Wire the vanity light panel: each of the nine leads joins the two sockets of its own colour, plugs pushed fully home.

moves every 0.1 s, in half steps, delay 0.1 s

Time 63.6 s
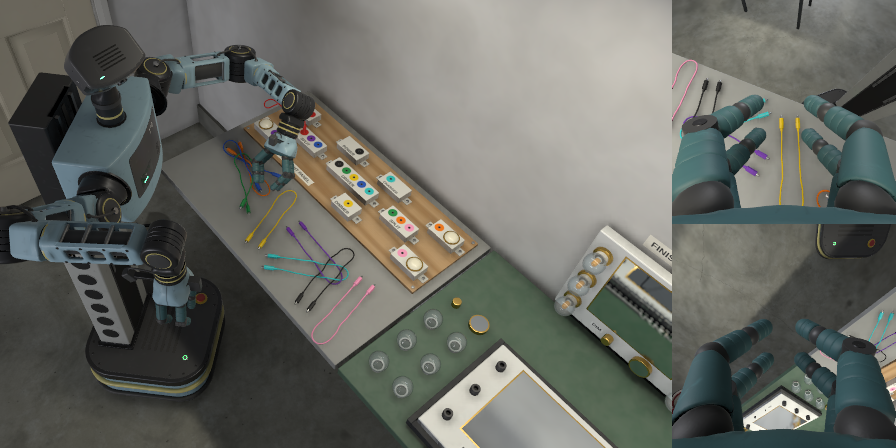C552 R443780403500600500510500600020t519482631i519518631m481518631r481482631e368739417 L478820527467569436411500546036t519526631i519474631m481474632r481526631e450798624

B540450489
B541450489
L496498500 B539452489
B536456490
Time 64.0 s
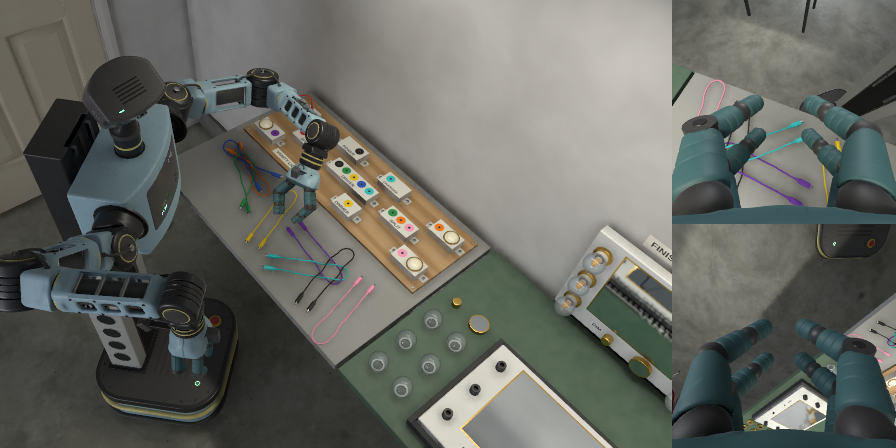C552 R455780378500600500513500599020t519482631i519518631m481518631r481482631e379739395 L493820501465570437413500548036t519526631i519474631m481474632r481526631e467798600

B531462491
B525471493
B517480496
B508490498
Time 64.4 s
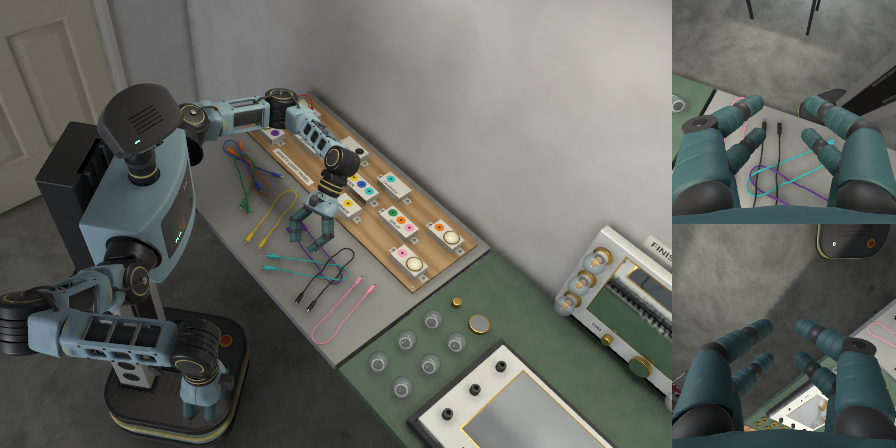C552 R462781359500600500515500599020t519482631i519518631m481518631r481482631e387739377 L504820481463570438414499551036t519526631i519474631m481474632r481526631e481798580

hold
hold
hold
hold
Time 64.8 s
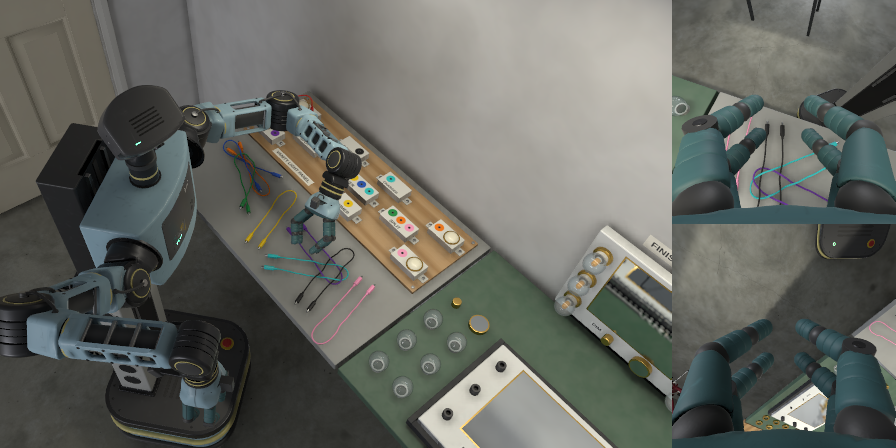C552 R462779359500600500515500599020t519482631i519518631m481518631r481482631e388739375 L504820481463569438414500551036t519526631i519474631m481474632r481526631e483798577

hold
hold
hold
hold
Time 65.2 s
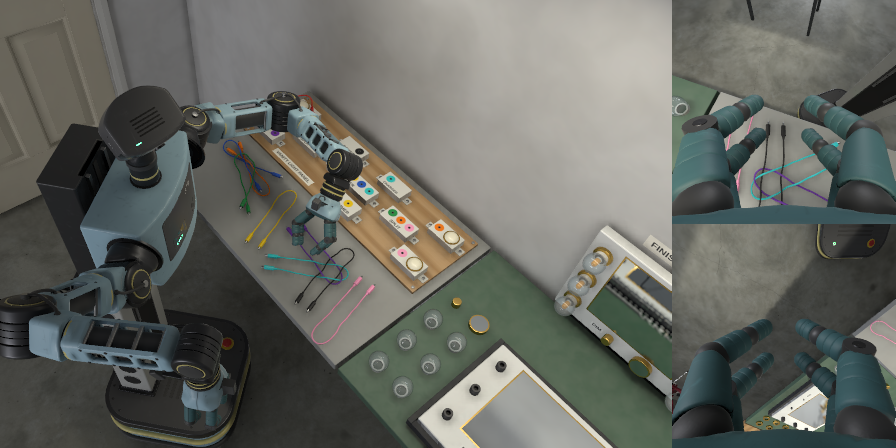C552 R463780358500600500515500599020t519482631i519518631m481518631r481482631e389739375 L505820480463570438414499551036t519526631i519474631m481474632r481526631e483798576

hold
hold
hold
hold
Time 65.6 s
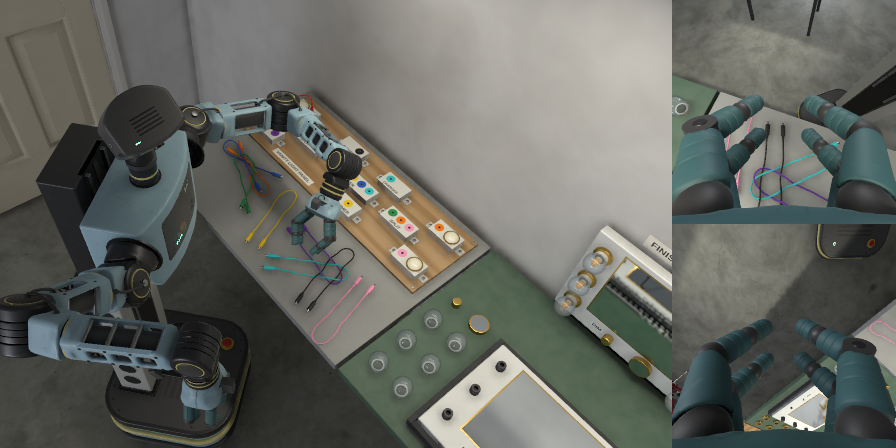C552 R463780358500600500515500599020t519482631i519518631m481518631r481482631e389739375 L505820480463569438414500551036t519526631i519474631m481474632r481526631e483798576

L498510502496500502500t500494500i500506500m500506500r500494500
L498524504492500504500
L500548506484498508500t500494500m500506500r500494500
L502568508478498512500t500498499i500502499m500503499r500498499
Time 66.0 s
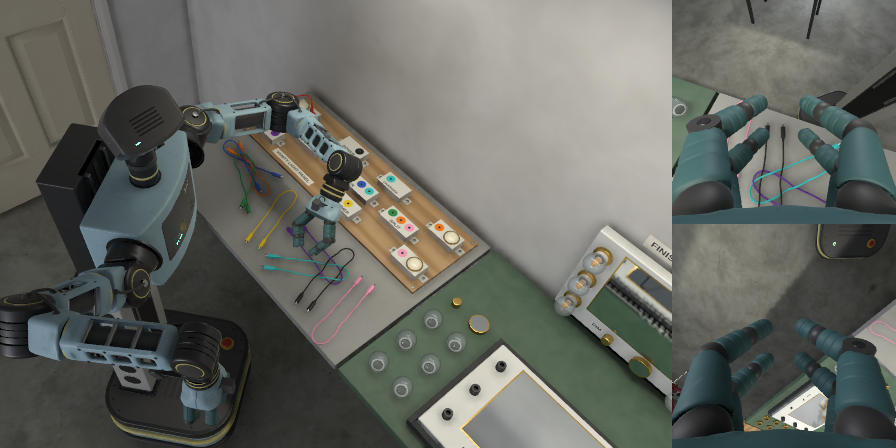C552 R462780358500600500515500599020t519482631i519518631m481518631r481482631e389739375 L505823480462567436414500551026t519521631i519478631m481478632r481522631e483799577

L502582510474498514500t500493498i500510497m500511497r500490497
L504586510474498514500t500499500i500501500m500502500r500499500
L502588510474498514500t500495499i500508498m500508498r500492498
L502588508472498514500t500502501i500498501m500497501r500502501
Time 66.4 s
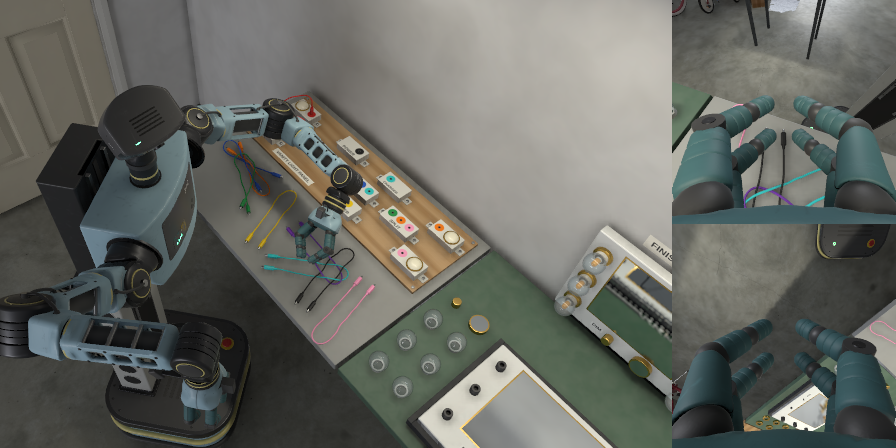C552 R462780358500600500515500599020t519482631i519518631m481518631r481482631e389739375 L505836481458554427413500550017t519517631i519483630m481484630r481516630e478807579

L502588508472498514500i500499501
L502588508472498514500e484550480
L502582508476498514500
L500572506478498512500
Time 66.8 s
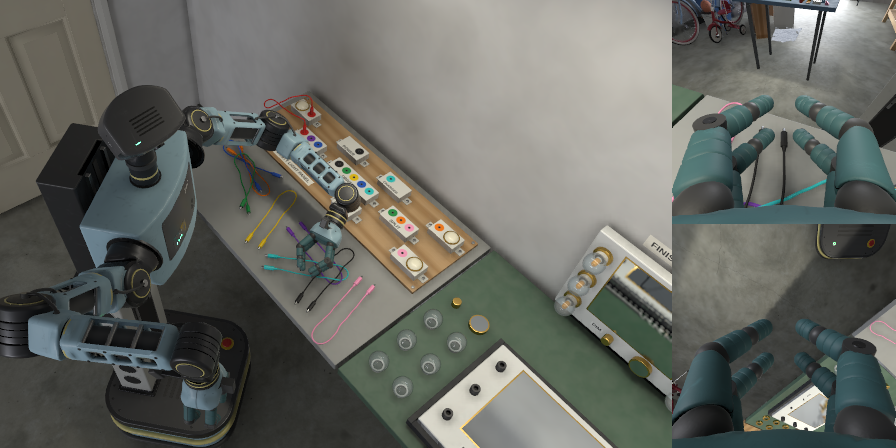C552 R462780358500600500515500599020t519482631i519518631m481518631r481482631e389739375 L506851482454536419413500549019t519518631i519483631m481483631r481517631e474817577

L500554506484498508500
L498536504490498506500
L498518502
L498506502498500500500
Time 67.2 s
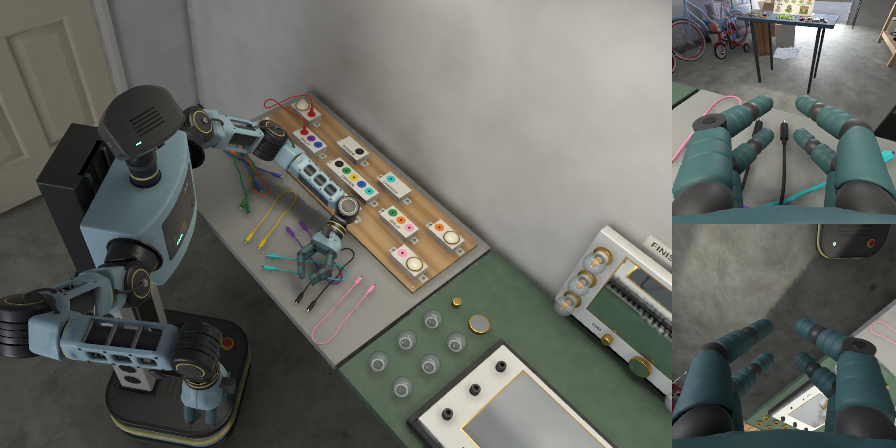C552 R462780358500600500515500599020t519482631i519518631m481518631r481482631e389740375 L506860483453526416413500548019t519518631i519482631m481482631r481518631e473823573

hold
hold
hold
L494506494502500500500t500501500i500499500m500499500r500501500
L490514486504500498500
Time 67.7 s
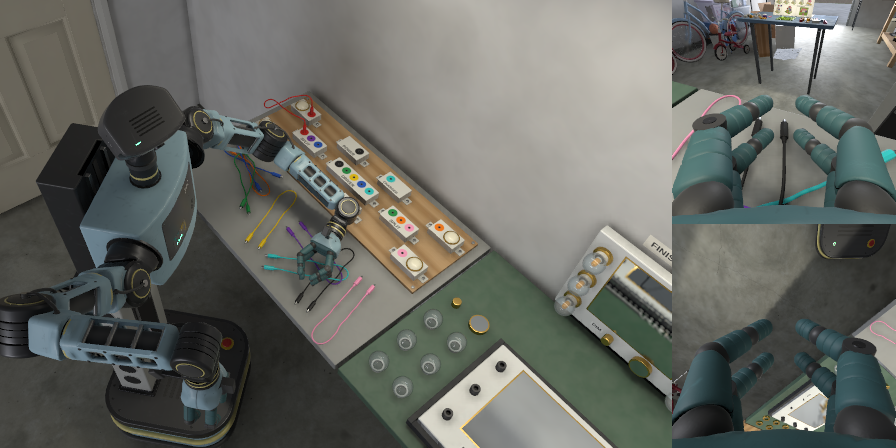C552 R462780358500600500515500599020t519482631i519518631m481518631r481482631e389740375 L506860483453526416413500549019t519518631i519482631m481482631r481518631e472824572

L484526476506500496500
L482534472508500496500i500499500r500501500
L482538472508500496500
L484538478506500496500
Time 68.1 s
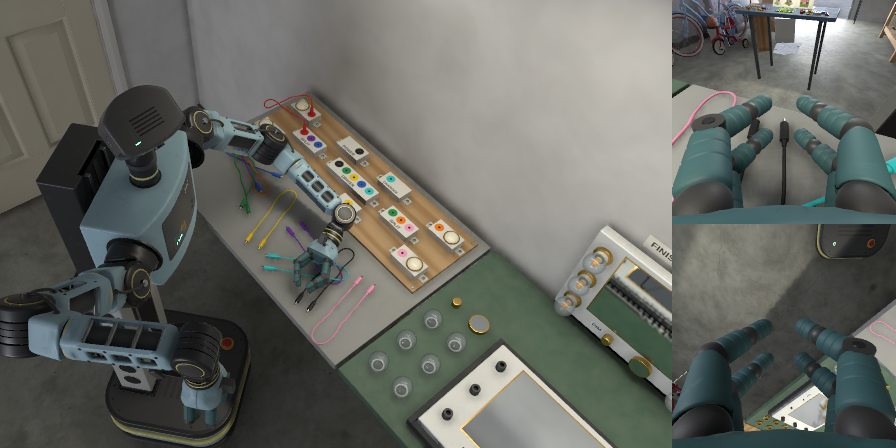C552 R462780358500600500515500599020t519482631i519518631m481518631r481482631e389739375 L504865479453530417413500549021t519519631i519481631m481481631r481519631e473825571

L488530484
L492522492
L496512498
hold
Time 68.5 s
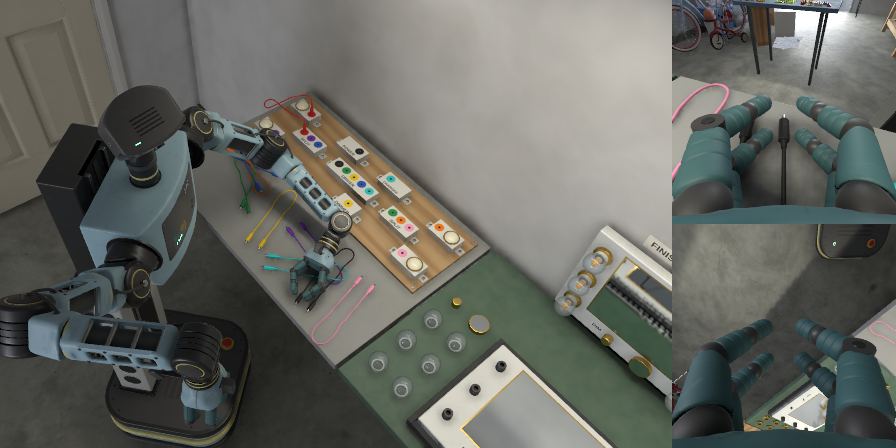C552 R462780358500600500515500599020t519482631i519518631m481518631r481482631e389739375 L502871476454532417413500549022t519519631i519481631m481481631r481519631e472827568

hold
hold
hold
L498498502
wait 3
Lm500514497r500486497
Lm500518494r500483494
Lm500517493r500483494
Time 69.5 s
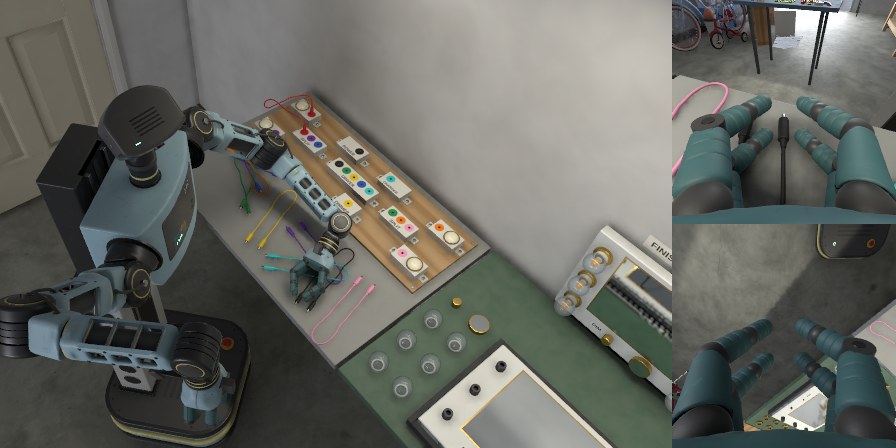C552 R462780358500600500515500599020t519482631i519518631m481518631r481482631e389740375 L502871476454532417413500549022t519519631i519481631m481483631r481517631e472827568

Lm500517492r500483492
Lm500517492
hold
hold
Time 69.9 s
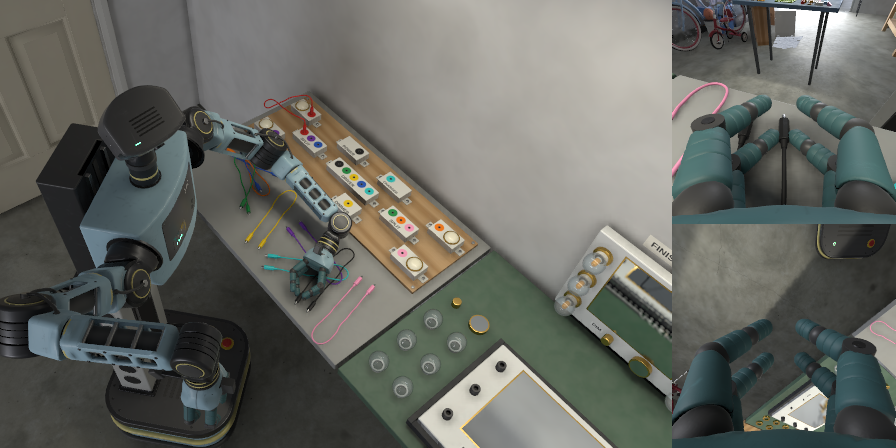C552 R462780358500600500515500599020t519482631i519518631m481518631r481482631e389739375 L502871476454532417413500549022t519519631i519481631m481489630r481512629e472827568

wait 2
L500490502500498500500
L500478504502494500500
L502456508502486498500
L504434514504480498500e487468556
L512412520504470498500e483454570
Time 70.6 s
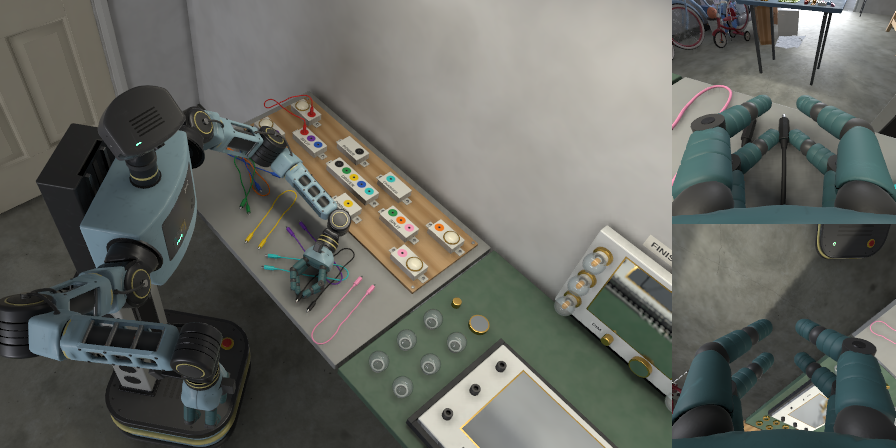C552 R463780358500600500515500599020t519482631i519518631m481518631r481482631e389740375 L502867476457533416411500546022t519519631i519481631m481489630r481512629e471826571

L520396524504464498500e479444576
L526386528504460498500
L532384530504458500500
L536384532502456500500
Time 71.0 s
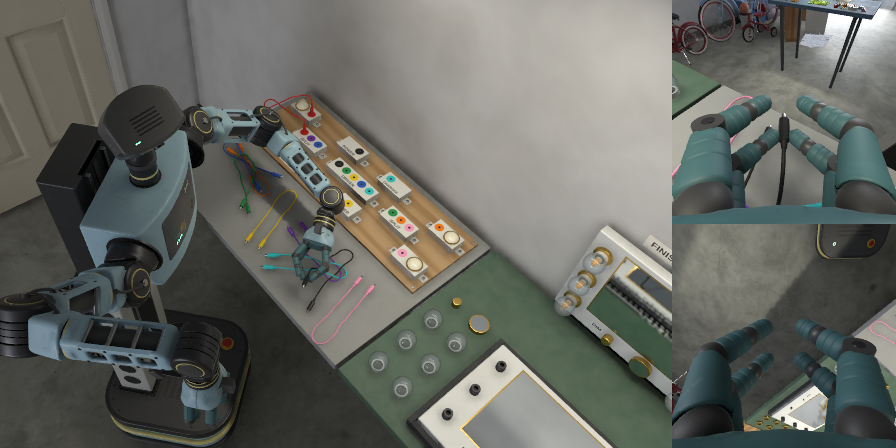C552 R462780358500600500515500599020t519482631i519518631m481518631r481482631e389739375 L506851480475536410404500527022t519519631i519481631m481489630r481512629e468817584

L540386534502456500500
L542388534502456500500
L544388531504456500500
L542388530504456500500
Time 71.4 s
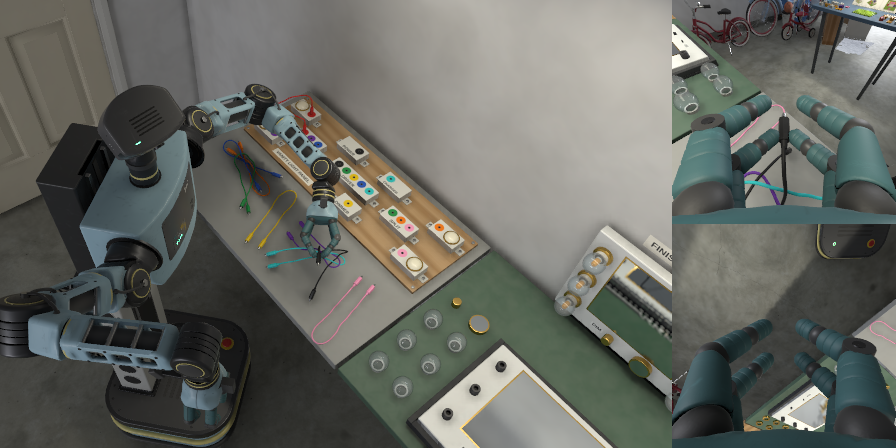C552 R462780358500600500515500599020t519482631i519518631m481518631r481482631e389739375 L514832485499539408400500501022t519519631i519481631m481489630r481512629e464806593

L540386528504456500500
L538382524504458500500
L534380520504462502500e504448506
L530378514504464502500e512454500
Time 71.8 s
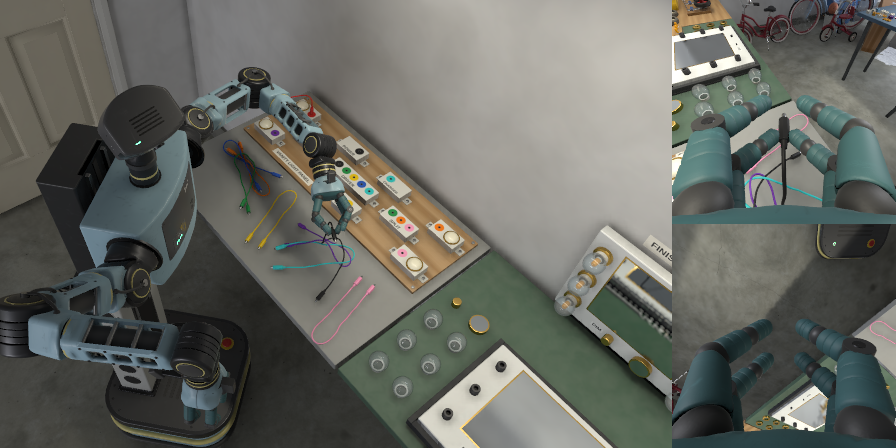C552 R462780359500600500515500599020t519482631i519518631m481518631r481482631e389739375 L523810490525542413404501472022t519519631i519481631m481489630r481512629e462793598

L526376510504466502500e522458490
L522376506506468504500e532466484
L520374502506470504500e544462472
L516374500506472504500e548460463
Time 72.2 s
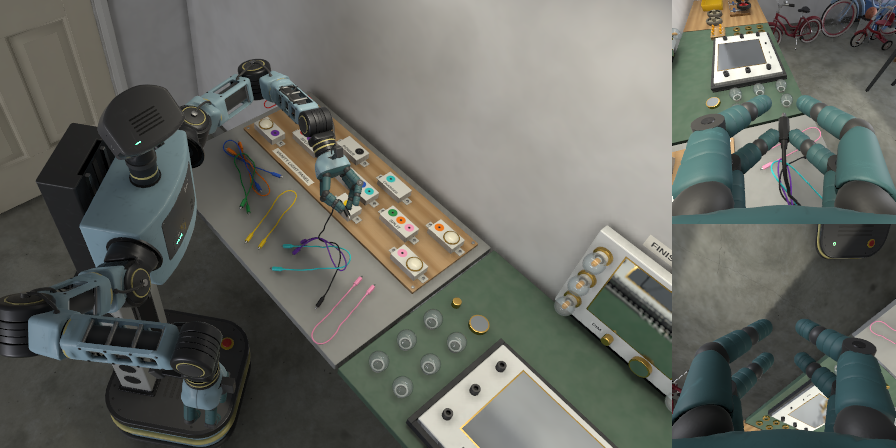C552 R462780359500600500515500599020t519482631i519518631m481518631r481482631e389739375 L528789492541546421411500454022t519519631i519481631m481489630r481512629e466787596

L514372496506474504500e552452457
L512372496506476504500
L510372494506476504500
L510372494506476506500
